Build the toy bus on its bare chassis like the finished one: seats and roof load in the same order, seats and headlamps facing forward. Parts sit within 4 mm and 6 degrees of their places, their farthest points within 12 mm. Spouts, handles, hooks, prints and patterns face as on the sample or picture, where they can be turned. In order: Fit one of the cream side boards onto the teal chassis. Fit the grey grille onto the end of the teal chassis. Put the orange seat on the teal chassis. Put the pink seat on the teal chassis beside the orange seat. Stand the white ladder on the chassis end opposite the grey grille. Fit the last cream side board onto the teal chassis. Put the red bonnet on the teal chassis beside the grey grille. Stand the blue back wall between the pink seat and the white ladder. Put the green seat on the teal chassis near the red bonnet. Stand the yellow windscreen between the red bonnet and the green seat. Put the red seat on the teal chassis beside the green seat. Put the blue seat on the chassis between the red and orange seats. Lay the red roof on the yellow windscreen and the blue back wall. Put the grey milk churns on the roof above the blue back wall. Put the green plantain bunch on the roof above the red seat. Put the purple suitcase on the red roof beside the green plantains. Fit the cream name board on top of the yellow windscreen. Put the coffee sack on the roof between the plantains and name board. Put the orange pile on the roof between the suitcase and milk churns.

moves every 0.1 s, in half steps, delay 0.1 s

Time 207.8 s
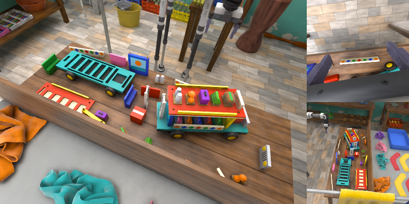C556 R585619432499600500595501470110e638585502

hold
R496496498500496500500
R492488494500490500500
R485494485500482500500
R477510477500474500460
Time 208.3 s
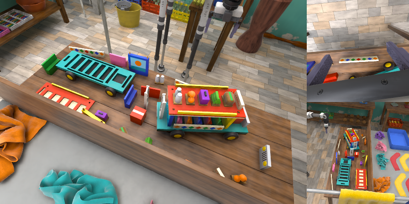C556 R584618431499600500597501475110e638584501

R471528473500466500460
R467540471500462500460
R467546469498462500460
R465546469498462500460
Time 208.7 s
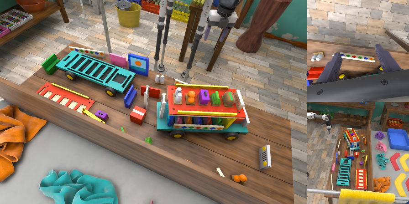C556 R577624425499600500600501499060e635583495

R465546469500460500470
R467546469500460500500
R467546469498460500500
R465544471498462500500
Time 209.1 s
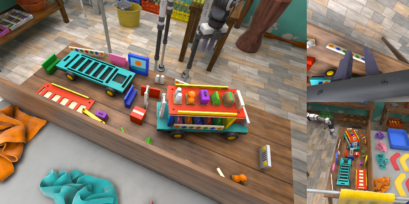C556 R570634419500600500596500528023e631585487

R465544471500462500500
R467546469500460500500
R467546469500460500500
R467546469498460500500
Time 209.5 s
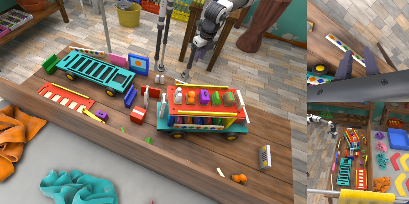C556 R563644412500600500584500554023e627587479

R465546469498462500500
R465546469498462500500
R465544471500462500500
R467544471500462502500
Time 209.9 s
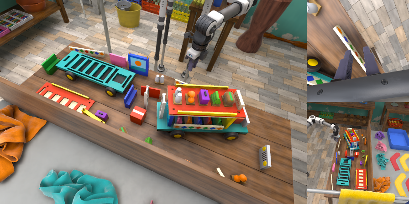C556 R556653406500600500565500576023e621590471

R471542473498466500500
R477538479498472500500
R483528485500480500500
R488520490500486500500
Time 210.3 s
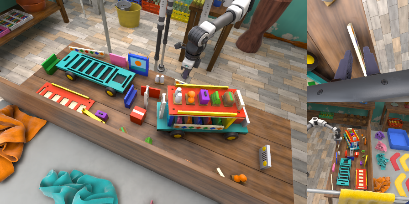C556 R550662401500600500546500589023e615594465

R494512494
hold
hold
R502500498
R510504494500498500500
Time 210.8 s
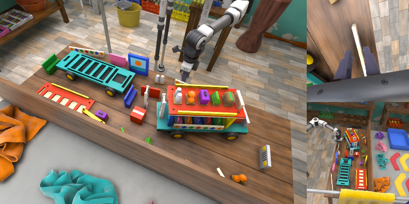C556 R549664399500600500542500591023e613596463

R524508489
R539514484500500502500
R549520480
R549520480
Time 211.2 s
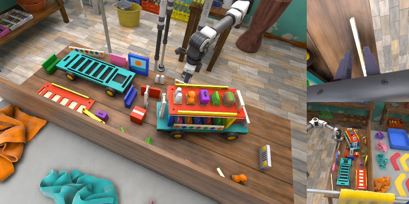C556 R554665397500600500542500591023e615597464

R545518482
R531524485
R518530491
R506532496
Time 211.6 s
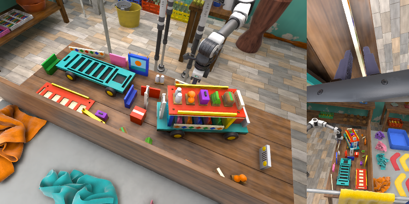C556 R563670393499600500542501591023e617600466

R502530500
R500524500
R500518500
hold
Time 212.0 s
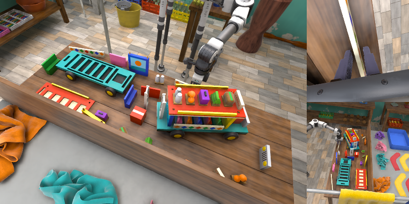C556 R564676393499600500542501591023e617603465

hold
hold
R500500500500500500477
hold
hold
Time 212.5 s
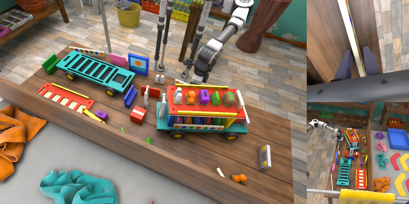C556 R564677393499600500542501591023e617603465

hold
hold
hold
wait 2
R498484500
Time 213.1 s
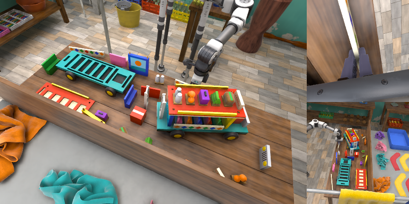C556 R564677393499600500542501591007e617603465

R494464502
R484440503
R470426509
R449418512
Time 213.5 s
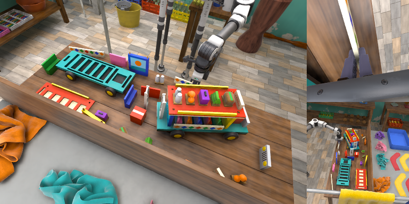C556 R562671393499600499542501591007e617600465

R433420517
R423424519500498500500
R419426521
R419428521
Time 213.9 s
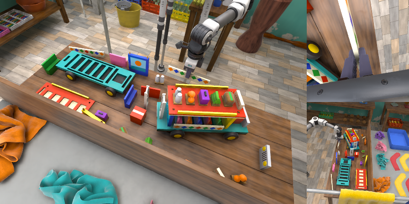C556 R549654397499600499542501591007e612591463

R419430521
R417434521
R413444521
R405462522
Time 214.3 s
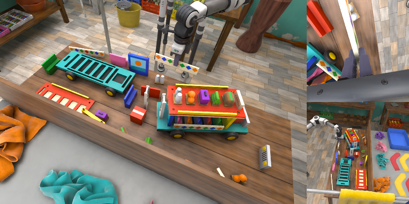C556 R532639401499600500541501591007e603583459

R397482526500498500500
R395494526
R395498526
R393500528
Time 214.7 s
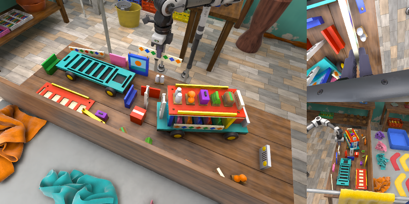C556 R511634406500600500540500591007e590579452

R393502528
R393508528
R395516526
R397524526500498502500
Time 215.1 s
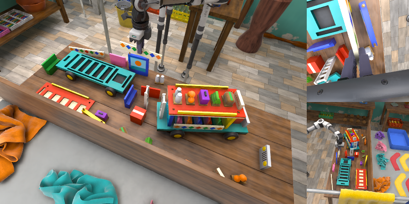C556 R489634412500600500540500591007e573579447

R397530526
R397530526
R399532526498500500500
R399532526
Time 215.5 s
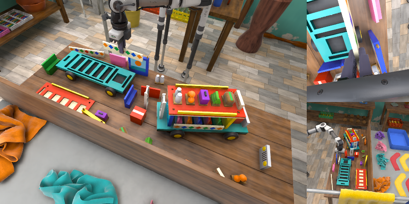C556 R467640418499600501540500592007e554583445

R399532526
R403532524
R409532522
R427534517
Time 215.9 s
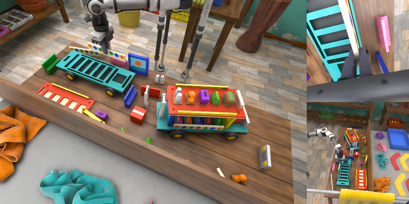C556 R446647423500600500539500592007e534588446

R447538514
R470532507
R486524503
R494512502
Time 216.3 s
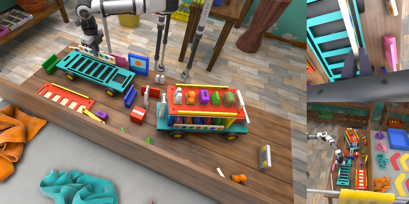C556 R434654426500600500539500592007e522593449

hold
hold
hold
R502500500
R500506502
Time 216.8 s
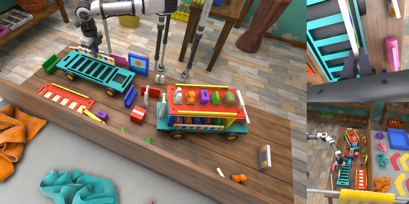C556 R433656426499600500539500592007e521593449

R498510504
R498512506
R500510506
R500510504
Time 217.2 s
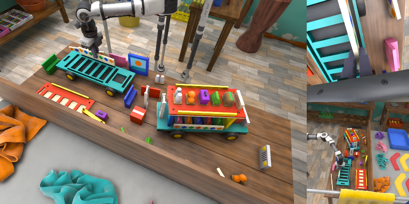C556 R433658427499600500539500592007e521594449

R500510504
R498512504
R498510504
R498510504
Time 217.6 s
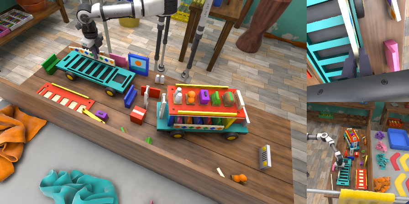C556 R433660428499600500539500592007e521595449

R500508502
R500508500
R500508500
R500510500
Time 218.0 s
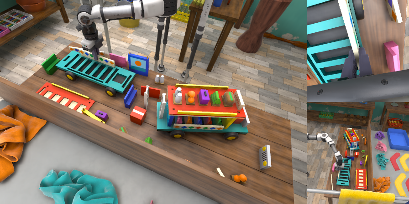C556 R432662429499600500539500592007e521596449

R500510500
R500512500
R500514500
R500516500
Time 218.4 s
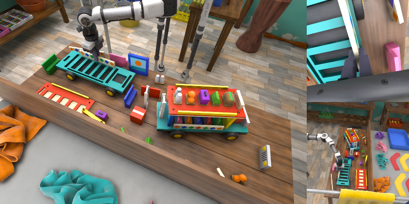C556 R432664429499600500539500592007e521597449

R500516500
R500512500
hold
hold
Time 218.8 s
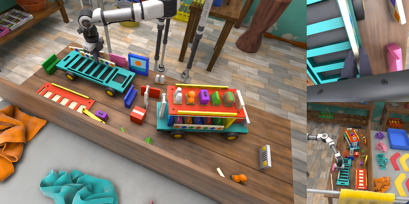C556 R432666429499600500539501592007e521598449

R500502500500500500510
R500500500500500500508
hold
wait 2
R500498500
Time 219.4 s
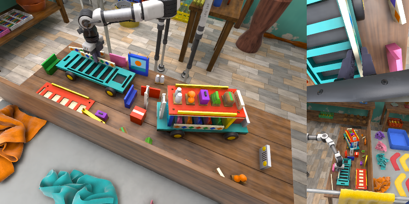C556 R432666429499600500539501592015e521598449

hold
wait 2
R500482500
R500462500
R500434500
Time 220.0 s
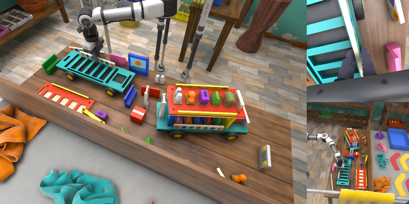C556 R432663429499600500539501592015e521597449

R500414500
R500398498
R500392500
R502390500
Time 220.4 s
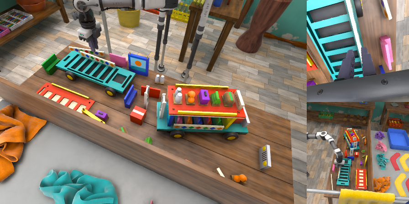C556 R433645428499600500539501592015e521589450

R502394500502498500500
R502410500
R500428498
R500448500
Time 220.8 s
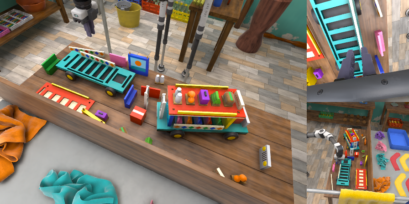C556 R433624428499600500539500592015e520580453

R500468500
R500486500
hold
hold
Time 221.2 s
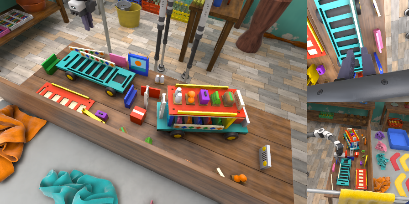C556 R433618429499600501539500592015e519576455

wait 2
B502501500
B508503500
R500500498 B518506499
B528509499
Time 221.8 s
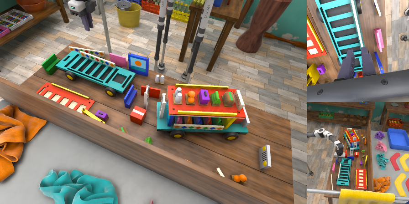C556 R433617427499600500539500592015e519576454

B537512499
B544515499
B551518498
B557519498
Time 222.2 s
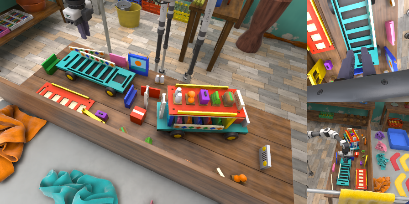C556 R433618410499600500539500592015e518576439

B561521498
B565522497
B567523497
B567523498
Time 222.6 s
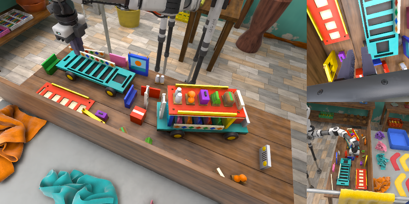C556 R432618383499600500540500592015e518576412

B566522498
B564521498
B561520497
B556519498
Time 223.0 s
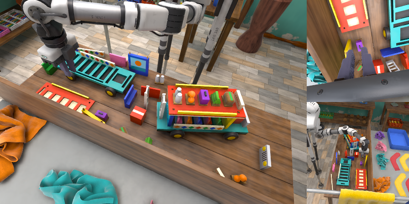C556 R431618355499600501540500591015e517576383

B550517498
B543515499
B535512499
B526509499
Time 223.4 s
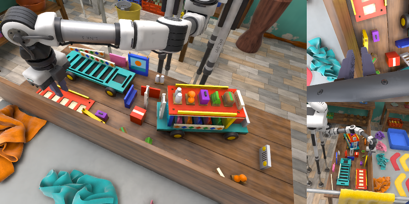C556 R430618334499600501541500591015e517576361

B516506499
B507502500
hold
hold
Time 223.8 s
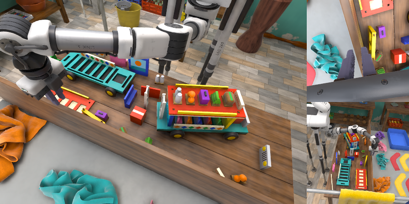C556 R430618328499600501541500591015e516576352

hold
hold
R510488498500498500500
R524476497500494500500
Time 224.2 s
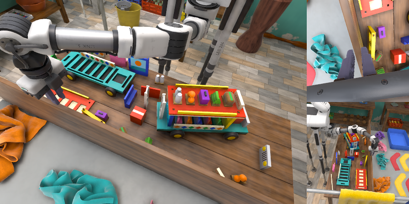C556 R430618328499600501541500591015e516576353

R548478494500488500500
R572492491500482500512
R595506488500476500500
R609512484502474500500
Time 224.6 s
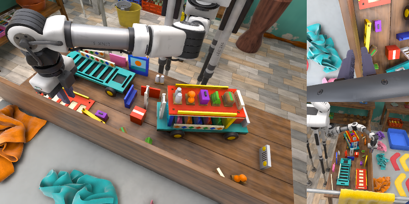C556 R442615327499600500531500595015e526573350

R615514485502472500500
R615516485502472500500
R615516487500472500500
R615516487500472498500e608510498
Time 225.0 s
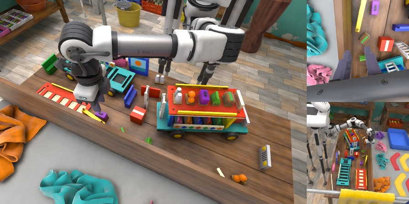C556 R466618323498600500512500599027e551571345

R615518487502472498500e606524500
R613522484502472500500e604522508
R613526484500472500500e603514518
R613528486500474498500
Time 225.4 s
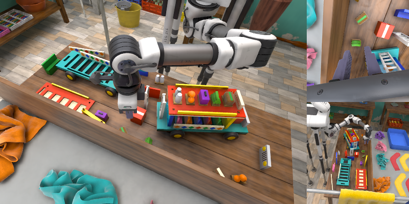C556 R490622320499600500491500600027e574574346

R611530486502474498500
R611530486502472500500
R611530486500472500500
R613530486500474500500
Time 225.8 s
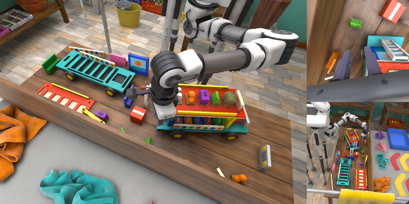C556 R513628317499600500471499596027e595577353

R613530486500474498500
R611530486502472498500
R611530486502472498500
R613530486500472500500
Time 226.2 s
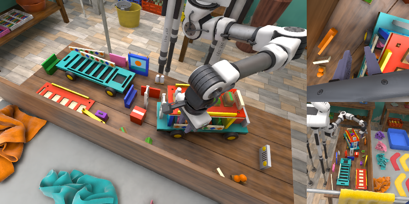C556 R537635314499600501453499588027e612580363

R613530486500474500500
R611530486500474500500
R611530486500472498500
R611530486500472498500
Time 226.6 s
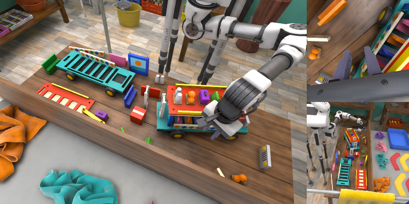C556 R561641311499600500436499577027e624583374

R611530486500472500500
R613532486500474500500
R611532486500474498500
R611534486500472498500
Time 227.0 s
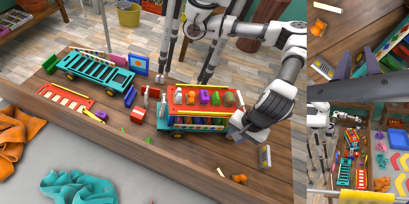C556 R584647309499600500422499563027e632587384

R609536486500472500500
R609538486500474500500
R607536488500474498500
R601536488500476498500
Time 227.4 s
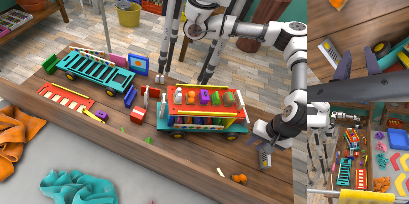C556 R607655305499600501411499546027e636591391

R586532489500480498500
R568530493500484500500
R546522494500488500500
R528516497500492498500
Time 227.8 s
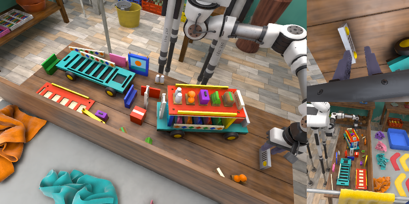C556 R624662304499600501406498533027e638595393

R512508498
hold
hold
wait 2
R504510492498500500500
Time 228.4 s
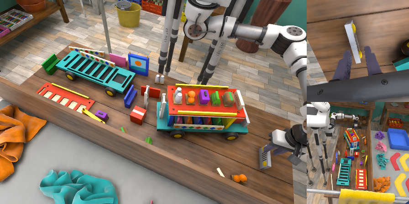C556 R627663303500600501405499531027e638596393

R509522484
R507538486498500500500
R502546494
R500546500
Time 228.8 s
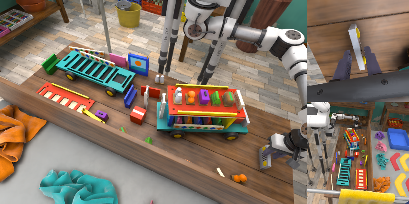C556 R628669301500600500405500531027e637599391

R500536500
R500526500
R500518500
hold
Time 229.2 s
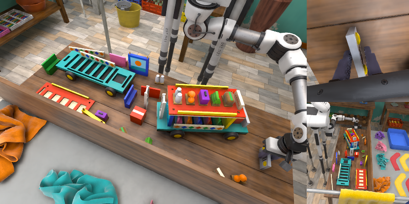C556 R628676301500600499405500531027e637603391

hold
R500500500500500500473
hold
hold
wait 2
